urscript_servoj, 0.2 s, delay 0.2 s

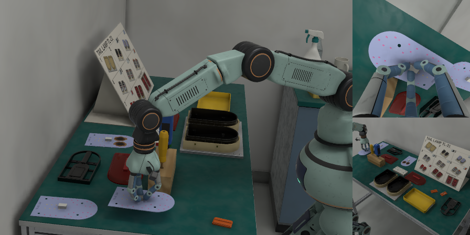R joints -31 59 52 -5 62 35, 561 346 61, 0 0 -100, 100 -5 0, 10, tips 0 -12 145, 13 7 146, -12 6 146. Torso joints 275. Base. Camera 381 1595 871, 7 -91 -40, -99 -10 6
servoj([-0.5366, 1.0295, 0.9054, -0.0803, 1.0869, 0.6185])
rq_move(237)
set_thumb([0.000, -0.012, 0.145])
set_index([0.013, 0.007, 0.146])
set_middle([-0.012, 0.006, 0.146])
set_torso([0.275])
set_base([0.000, 0.000, 0.0000])

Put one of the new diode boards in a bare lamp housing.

servoj([-0.6106, 0.7583, 1.3525, -0.0993, 0.9223, 0.7159])
rq_move(254)
set_thumb([0.000, -0.002, 0.140])
set_index([-0.002, 0.000, 0.137])
set_middle([0.004, -0.002, 0.136])
